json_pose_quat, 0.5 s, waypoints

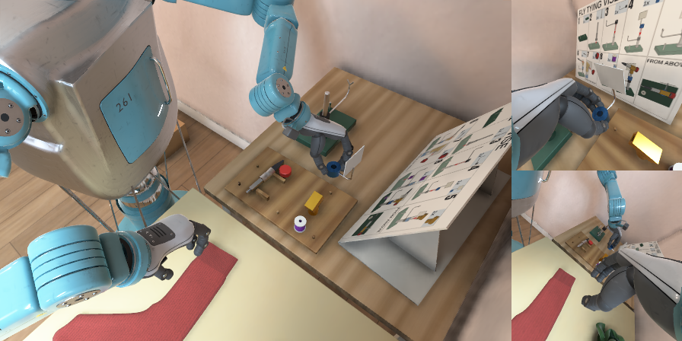R 387 -300 976, 0 0 -100, 38 93 0, 41, tips 15 19 124, 24 74 126, 6 75 125. L 577 34 868, 25 -32 -91, -78 -62 0, 24, tips 14 -29 124, 25 -66 125, 7 -68 124. Base. Camera 607 -470 1507, -24 56 -79, 95 31 -7
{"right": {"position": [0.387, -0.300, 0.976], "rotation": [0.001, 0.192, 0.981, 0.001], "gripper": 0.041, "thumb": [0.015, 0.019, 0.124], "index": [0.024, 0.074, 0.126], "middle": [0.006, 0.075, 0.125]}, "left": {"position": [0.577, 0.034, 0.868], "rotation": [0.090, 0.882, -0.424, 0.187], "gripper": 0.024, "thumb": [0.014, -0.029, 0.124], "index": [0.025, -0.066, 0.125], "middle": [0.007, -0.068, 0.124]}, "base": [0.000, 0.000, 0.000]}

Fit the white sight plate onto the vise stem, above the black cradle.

{"right": {"position": [0.387, -0.299, 0.976], "rotation": [0.001, 0.193, 0.981, 0.000], "middle": [0.006, 0.074, 0.125]}, "left": {"position": [0.551, 0.116, 0.942], "rotation": [0.090, 0.883, -0.420, 0.188], "gripper": 0.009, "thumb": [0.018, -0.049, 0.117], "index": [0.022, -0.054, 0.121], "middle": [0.006, -0.059, 0.121]}}
